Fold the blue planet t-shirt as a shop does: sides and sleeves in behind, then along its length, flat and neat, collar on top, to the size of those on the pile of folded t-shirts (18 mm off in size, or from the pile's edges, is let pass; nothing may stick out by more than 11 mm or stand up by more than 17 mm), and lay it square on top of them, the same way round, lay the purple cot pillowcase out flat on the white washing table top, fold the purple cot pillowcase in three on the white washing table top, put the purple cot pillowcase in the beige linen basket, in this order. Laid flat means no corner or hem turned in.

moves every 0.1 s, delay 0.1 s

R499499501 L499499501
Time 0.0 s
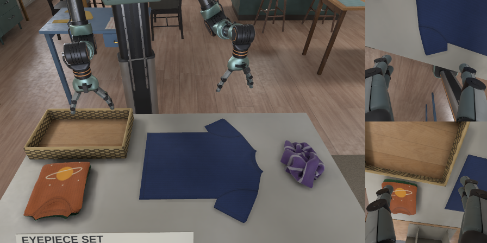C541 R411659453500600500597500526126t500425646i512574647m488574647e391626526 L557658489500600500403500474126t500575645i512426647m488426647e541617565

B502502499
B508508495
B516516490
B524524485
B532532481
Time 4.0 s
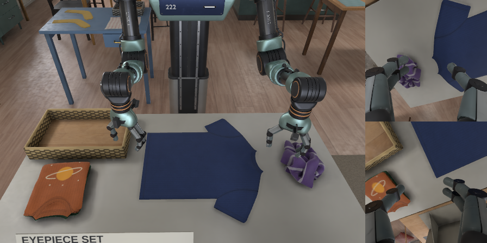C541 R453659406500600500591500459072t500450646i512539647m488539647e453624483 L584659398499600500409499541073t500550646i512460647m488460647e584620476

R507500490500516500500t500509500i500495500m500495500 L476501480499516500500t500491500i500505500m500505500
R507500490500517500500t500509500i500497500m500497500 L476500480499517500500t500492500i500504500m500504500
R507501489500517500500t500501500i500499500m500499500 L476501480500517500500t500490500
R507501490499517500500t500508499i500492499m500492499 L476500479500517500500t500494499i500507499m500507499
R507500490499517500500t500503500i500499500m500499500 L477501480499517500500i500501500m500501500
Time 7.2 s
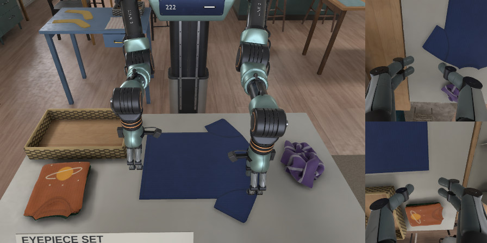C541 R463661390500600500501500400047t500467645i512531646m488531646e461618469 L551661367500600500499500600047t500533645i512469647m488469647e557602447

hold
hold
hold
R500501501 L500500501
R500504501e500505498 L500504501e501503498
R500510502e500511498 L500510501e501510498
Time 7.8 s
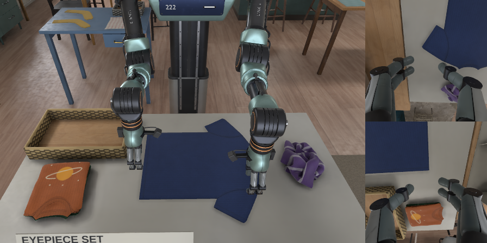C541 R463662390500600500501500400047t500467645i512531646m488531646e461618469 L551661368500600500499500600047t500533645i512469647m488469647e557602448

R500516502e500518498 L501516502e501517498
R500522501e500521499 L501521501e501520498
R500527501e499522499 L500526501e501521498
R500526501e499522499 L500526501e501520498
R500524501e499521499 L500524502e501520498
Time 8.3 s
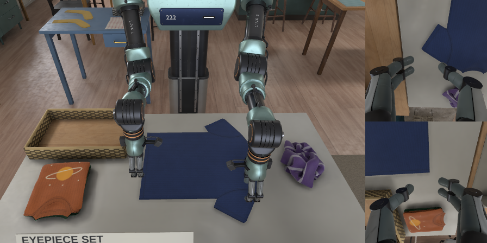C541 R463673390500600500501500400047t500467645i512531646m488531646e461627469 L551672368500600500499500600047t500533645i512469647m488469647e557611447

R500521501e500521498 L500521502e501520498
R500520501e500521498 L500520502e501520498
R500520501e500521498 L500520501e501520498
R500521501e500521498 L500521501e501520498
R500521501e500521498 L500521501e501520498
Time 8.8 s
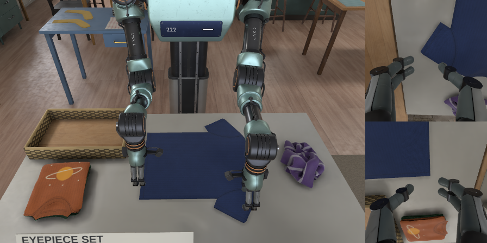C541 R463683390500600500501500400047t500467645i512531646m488531646e461638469 L551683368500600500499500600047t500533645i512469647m488469647e557622447

R500521501e500521498 L500521501e501520498
R500521501e500521498 L500521502e501520498
R500520501e500521498 L500520502e501520498
R500520501e500521498 L500519501e501520498
R500521501e500522498 L500520501e501521498
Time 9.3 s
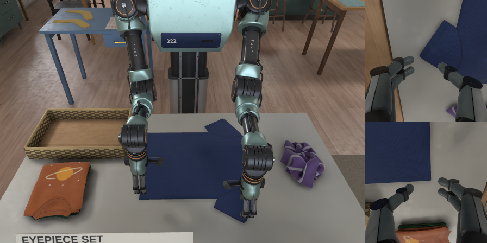C541 R463695390500600500501500400047t500467645i512531646m488531646e461649469 L551695368500600500499500600047t500533645i512469647m488469647e557634448

R500522501e500522499 L500522501e501521498
R500520501e500521499 L500520501e501521498
R500516501e500521498 L500516502e500521498
R500510502e500516498 L500509501e500516499
hold
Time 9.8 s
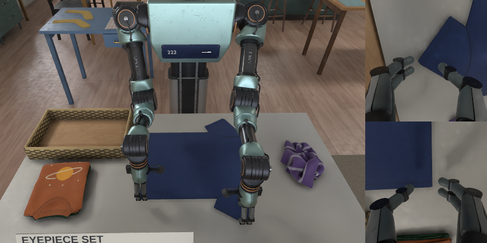C541 R463706390500600500501500400047t500467645i512531646m488531646e461661469 L551705368500600500499500600047t500533645i512469647m488469647e557645447

hold
hold
R500500501 L500500502
hold
R500500500 L500500501
R500502501 L500502501
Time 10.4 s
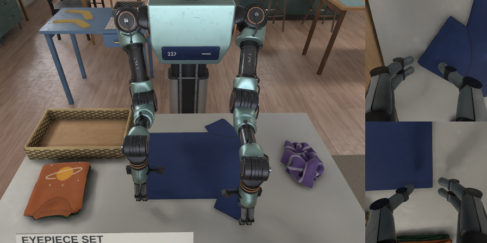C541 R463706390500600500501500400047t500467645i512531646m488531646e461663469 L551706368500600500499500600047t500533645i512469647m488469647e557647448

R500504501 L500504501
R500506501 L500506501500500501500
R500507501 L500507501
R501508501 L500508500
R501507501 L499507500
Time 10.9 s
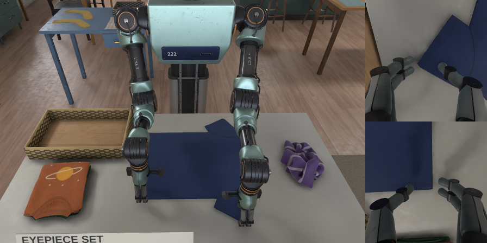C541 R463708390500600500501500400047t500467645i512531646m488531646e461663469 L551708368500600500499500600047t500533645i512469647m488469647e557647447

R500506501 L499506501
R500505501 L499505501
hold
hold
L500499502
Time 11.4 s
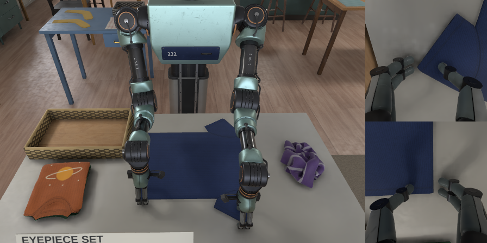C541 R464712390500600500501500400047t500467645i512531646m488531646e460663469 L551712367500600500499500600047t500533645i512469647m488469647e558646447

hold
hold
R500500501 L500500501
R500501501 L500501501
R500501501
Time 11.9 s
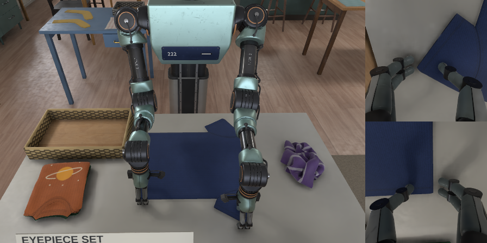C541 R464712390500600500501500400047t500467645i512531646m488531646e460663469 L551712367500600500499500600047t500533645i512469647m488469647e558646447

hold
hold
R500500501 L500501501
R500502501 L500502501
hold
hold
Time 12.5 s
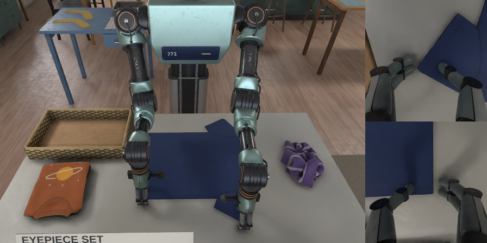C541 R464713390500600500501500400047t500467645i512531646m488531646e460663469 L551713367500600500499500600047t500533645i512469647m488469647e558646446

hold
L500502501
Rt500499501 L500503501
hold
L500503502
Lt500500501
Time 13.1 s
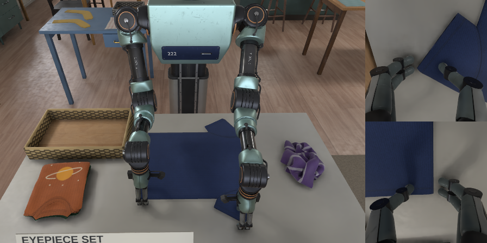C541 R464712390500600500501500400047t500467646i512531646m488531646e460663469 L551713367500600500499500600047t500533645i512469647m488469646e558645446

Lm500499500
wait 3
R500501502t500504500i500496500m500496500 L500503503t500496500i500504500m500504500
R500502504t500508500i500493500m500493500 L500503504t500489500i500511500m500511500
R500502505t500509498i500494499m500494499 L500503505t500492498i500506499m500506499
R500502504t500503500i500498500m500498500 L500503505t500497500i500502500m500502500
R500502503t500505500i500496500m500496500 L500503504t500495500i500504500m500504500
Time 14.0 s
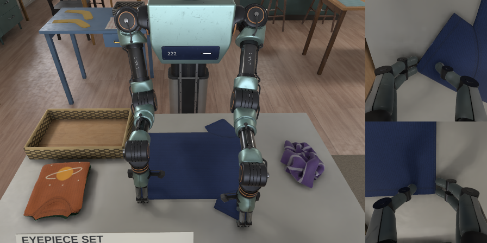C541 R464713391500600500501500400035t500474645i512526646m488526646e460663470 L551713369500600501499499600033t500526645i512476646m488475646e558646447

R500501504 L500502504t500497501
R500502505i500496500m500496500 L500502505
R500502504t500505498i500496499m500496499 Lt500491498i500507498m500507498
R500502503t500516494i500487496m500487496 L500502503t500481493i500515495m500515495
Rt500524489i500481493m500481493 L500502502t500479491i500517494m500517494
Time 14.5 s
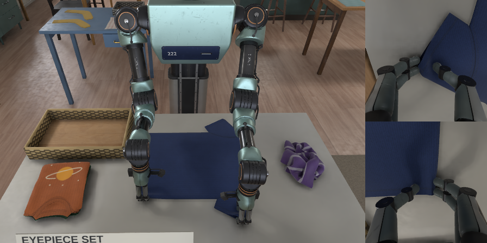C541 R464713393500600500501500400025t500479644i512521646m488521646e461664471 L551713370500600500499500600021t500519644i512482646m488481646e557648449

Rt500519492i500485495m500485495 Lt500488495i500510497m500510497
Rt500507499i500493499m500493499 Lt500499501i500502501m500502501
Rt500500502i500498501m500498501 Lt500504503i500498502m500498502
Rt500498503i500500502m500500502 Lt500505504i500497502m500497502
Rt500497502i500501501 Lt500505503i500497502m500498502
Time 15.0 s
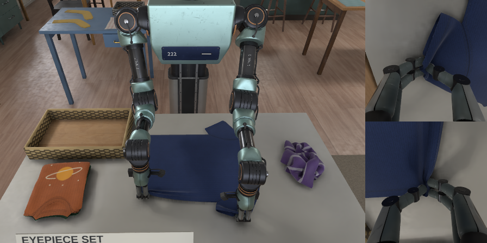C541 R464713393500600500501500400001t500492641i512510644m488511644e461664472 L551713370500600500499500600000t500508641i512491644m488490644e557649449

Rt500497502i500501501m500501501 Lt500504503i500497502m500498502
Rt500497502i500501501m500501501 Lt500504502m500498501
Rt500497502i500502501m500502501
Rt500497502 Lt500503502
Ri500501501 Lt500503502m500499501
Rt500500501i500499500m500499500 Lt500501501i500501500m500501500
Rt500509496i500492497m500492497 Lt500492497i500508497m500508497
Rt500519490i500483493m500483493 Lt500481491i500516493m500517493
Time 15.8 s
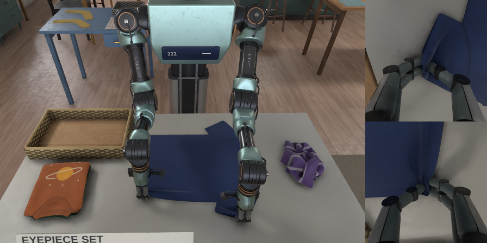C541 R464713393500600500501500400008t500489644i512513646m488513646e461664472 L551713370500600500499500600006t500511644i512488646m488487646e557649449

Rt500525485i500479490m500479490 Lt500475486i500521490m500521490
Lm500518491
Lt500479487i500518491m500518491
R500499501i500481491
hold
L500499501m500518491
Rm500481491
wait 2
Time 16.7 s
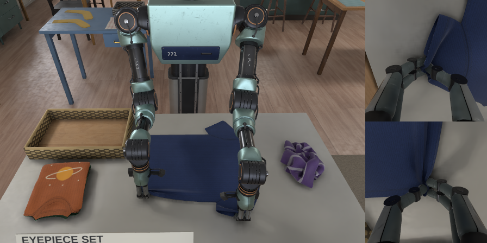C541 R464713393500600500501500400000t500493642i512509644m488508645e461664472 L551713370500600500499500600000t500505642i512494644m488494644e557649449

hold
hold
L500500500
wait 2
Rt500522487
hold
L500499501
R500498501 L500495501499500500500
R500497501 L500491502497500500500
R500496501499500500500 L500487503496500501500
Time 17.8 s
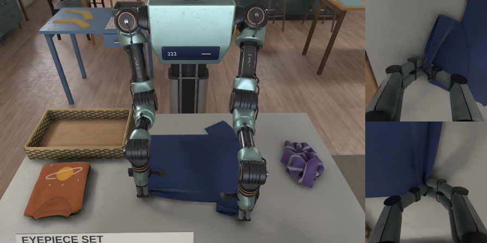C541 R464713393500600500501500400000t500494642i512508644m488508645e461664472 L551713370500600500499500600000t500505642i512494644m488494644e557649450

R500495501t500522486 L500486504497500501500
R500494502499500499500 L501483505497500501500
R500494502499500499500i500481491 L500483506496500502500i500518491
R499494503499500499500 L500483507496500503500
R499494503499500499500 L500483508496500503500
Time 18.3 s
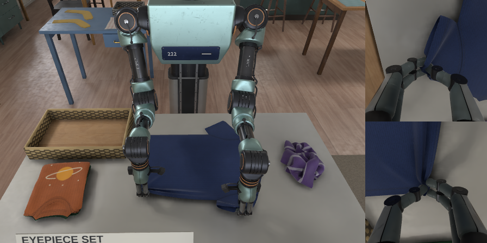C541 R464711393501600499501499400000t500494642i512508644m488508645e461665473 L551706371497600493499507600000t500505642i512495644m488494644e557654455

R499494504499500498500m500481490 L501482510496500503500t500478487m500518491
R500494504 L501482512496500504500
R500493504499500498500 L500482513496500505500
R500493505499500498500 L500482515496500505500t500478486m500519490
R499494506499500498500 L500483517496501505500i500519490
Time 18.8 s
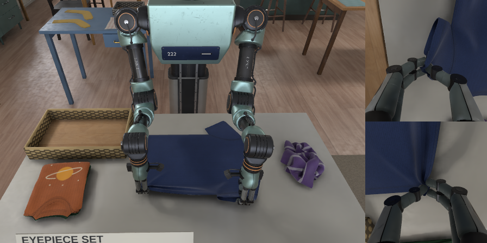C541 R464708394504600497501497400000t500494642i512507645m488508645e460666474 L551697376491599486498514599000t500505642i512495644m488493644e558659462

R499494506499500497500 L501483519496501505500
R500494506 L501484521497500505500
R500494507500500498500 L500485523497500505500
R500495508500500498500 L500487524497500505500
R499496508499500498500 L500489526498500504500
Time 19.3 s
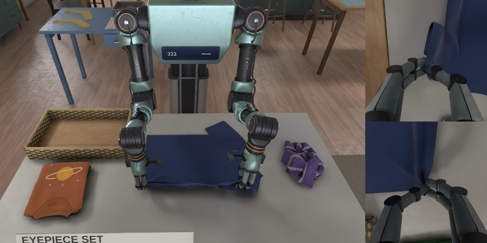C541 R464705397508600496501496400000t500494642i512507645m488508645e459667477 L551689385482596479498521598000t500505642i512495644m488494644e560664471

R500496508499500498500 L500490527498500503500
R500496509 L500492528
R500497509 L500494528499500501500
R500498509 L499496528
R500498509 L500498529
